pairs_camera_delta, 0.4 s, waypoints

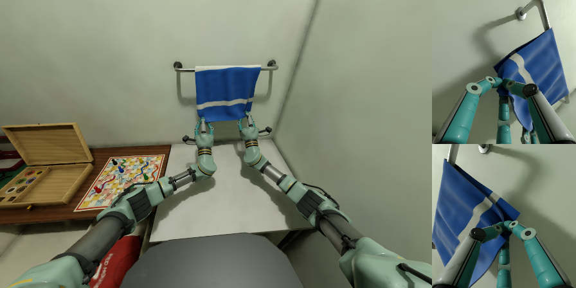R 155 -151 739, -8 -93 36, -4 37 93, 0, tips 0 -4 147, 6 3 149, -11 8 148. L -62 -114 697, -8 -91 40, 4 -40 -92, 2, tips 0 5 147, 8 -7 147, -10 -6 147. Base. Head -5 40. Camera 795, 0 -76 -65

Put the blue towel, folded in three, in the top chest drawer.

R: position x=+0 y=+0 z=-3 rotation rx=+0.1 ry=+0.0 rz=+0.0 grip=+55 thumb thumb_x=+0 thumb_y=+34 thumb_z=-28 index index_x=-43 index_y=-24 index_z=-48 middle middle_x=+41 middle_y=-26 middle_z=-42 | L: position x=+0 y=+0 z=-3 rotation rx=+0.1 ry=+0.0 rz=+0.0 grip=+46 thumb thumb_x=+0 thumb_y=-35 thumb_z=-28 index index_x=-39 index_y=+25 index_z=-40 middle middle_x=+38 middle_y=+23 middle_z=-39 | base forward=-54 left=+10 turn_left=+0.0 | head pan=+0.0 tilt=+0.1
